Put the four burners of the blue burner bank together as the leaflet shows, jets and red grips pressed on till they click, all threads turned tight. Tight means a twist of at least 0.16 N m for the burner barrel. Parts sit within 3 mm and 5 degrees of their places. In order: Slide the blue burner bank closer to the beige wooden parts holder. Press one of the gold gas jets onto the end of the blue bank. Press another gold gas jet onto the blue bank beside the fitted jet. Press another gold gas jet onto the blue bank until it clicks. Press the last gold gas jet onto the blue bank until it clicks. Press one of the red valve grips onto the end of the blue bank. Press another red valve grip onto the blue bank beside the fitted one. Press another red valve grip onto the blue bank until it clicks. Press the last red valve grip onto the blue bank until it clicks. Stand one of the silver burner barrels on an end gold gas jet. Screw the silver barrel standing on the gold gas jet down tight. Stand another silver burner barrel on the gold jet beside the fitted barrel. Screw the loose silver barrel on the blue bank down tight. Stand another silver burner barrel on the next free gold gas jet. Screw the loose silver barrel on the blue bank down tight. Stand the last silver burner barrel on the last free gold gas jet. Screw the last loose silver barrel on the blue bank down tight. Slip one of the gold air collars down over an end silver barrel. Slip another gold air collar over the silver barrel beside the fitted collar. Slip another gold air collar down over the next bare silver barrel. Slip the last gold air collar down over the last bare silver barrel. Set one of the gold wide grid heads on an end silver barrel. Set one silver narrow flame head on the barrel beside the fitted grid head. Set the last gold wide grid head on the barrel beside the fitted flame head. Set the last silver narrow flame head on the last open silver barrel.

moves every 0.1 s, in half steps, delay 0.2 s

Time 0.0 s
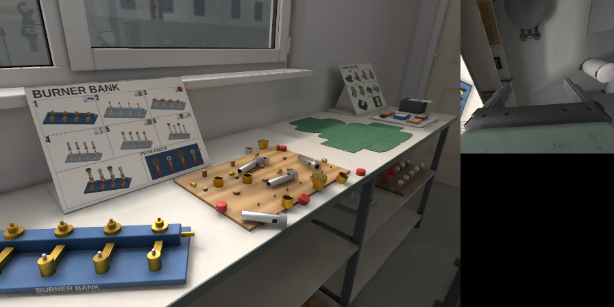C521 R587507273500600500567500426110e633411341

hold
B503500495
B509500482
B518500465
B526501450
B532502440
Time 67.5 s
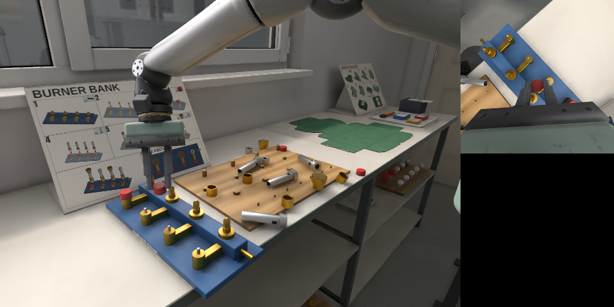C521 R462565371505592461400501492024e538482362

R496522502
hold
hold
hold
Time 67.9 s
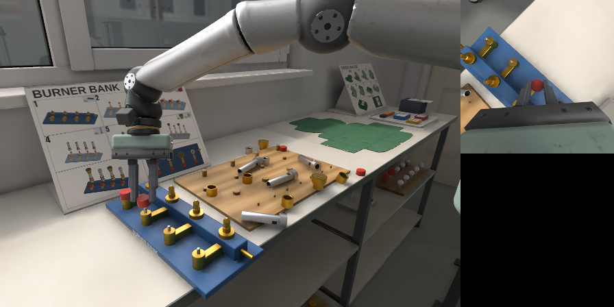C521 R458570370502591459400500496024e537487363

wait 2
R500504500
R501510502
R501516502
R500518500
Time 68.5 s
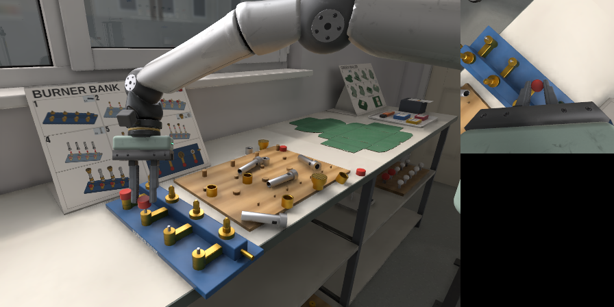C521 R458571370502591459400500496024e537488363

R500524500
R498526501
R501528502
R501536502
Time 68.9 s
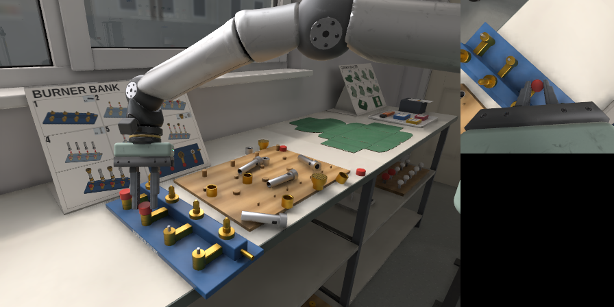C521 R458574370502591459400500496024e536490364

R501538502
hold
R501536502
hold
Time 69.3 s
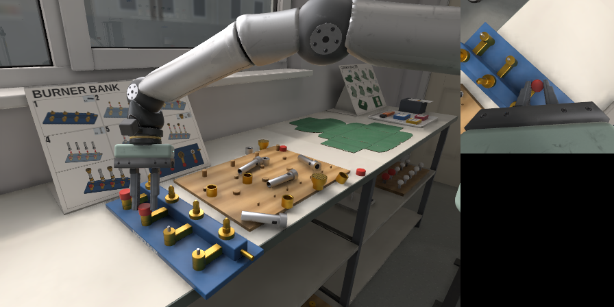C521 R458575370502591458400500495024e536492365

R501532502
R501518502502502499500
R500504500500500500514
R500500500
hold
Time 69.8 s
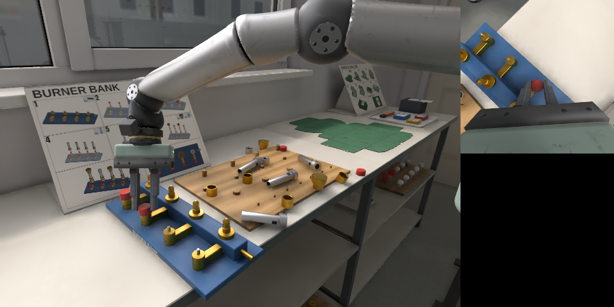C521 R458575370501590457400499496024e536490365

hold
R498496501
R498480501
R502462504
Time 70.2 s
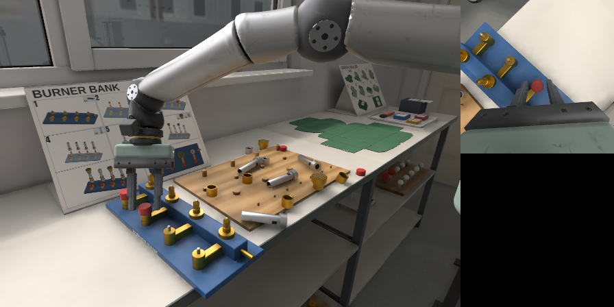C521 R458575370502591458400500495038e536490364

R518444518502494499500
R535438541504488500500
R556458571507480501500
R575482593510472502500e519448517
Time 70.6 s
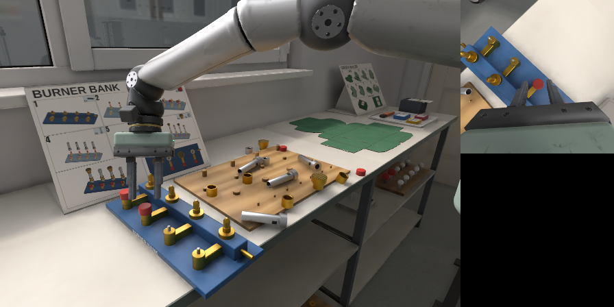C521 R460565373503591459400500492038e539480365

R583496600512468501500e519456517
R584498602512468501500e520462524
R583502605510468502500
R582502603511468504500
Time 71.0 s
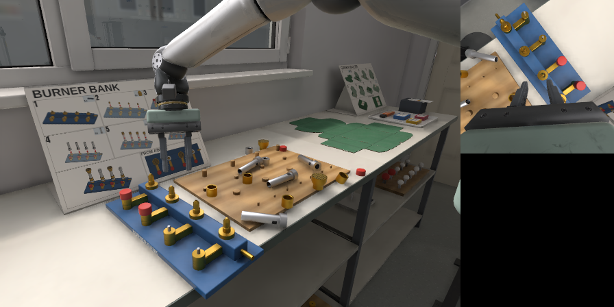C521 R477561393509594467404499471038e543470370

R581502601511470504500
R579502602511470504500
R580504604510468506500
R581506601510468506500
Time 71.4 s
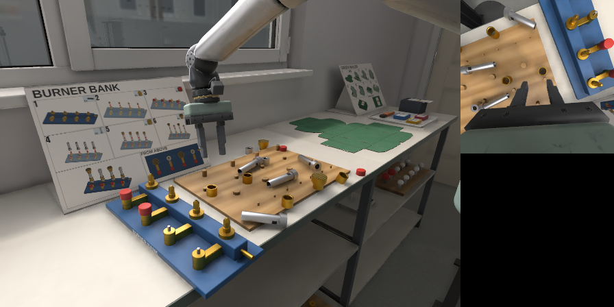C521 R495561416513597477414500449038e549463377

R579508602510470506500
R579510602510470506500
R579510602508468507500
R578510600508468507500
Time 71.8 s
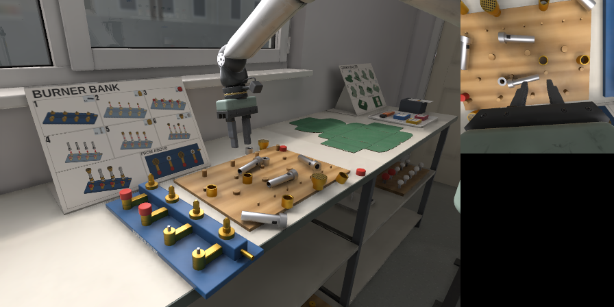C521 R513563439512598487428500430038e556459387

R578514600506470508500
R577516601507470510500
R577522601507470510500
R573528594504470509500
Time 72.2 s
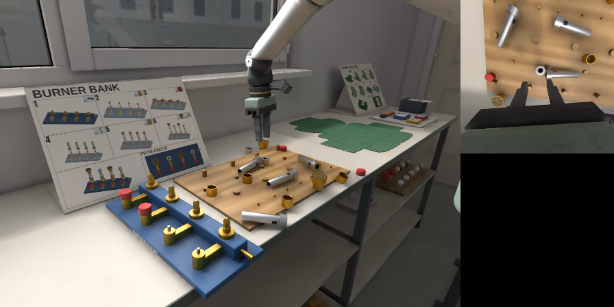C521 R531566462507600495447499415038e566459400

R563534581503474507500
R550536563503482507500
R528534535503490505500
R510528513
